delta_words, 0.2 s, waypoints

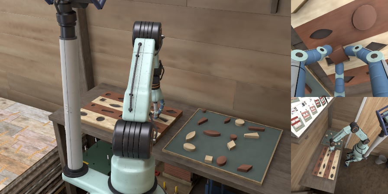R 21 830 1353, 1 100 -1, -12 1 99, 30, tips 0 -24 146, 17 10 146, -21 12 146. Base. Camera 904, -1 48 88, 100 3 0

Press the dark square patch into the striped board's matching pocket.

R left 99 away 35 ccw 1 close 14t500502500i498499499m503496498 B500500500
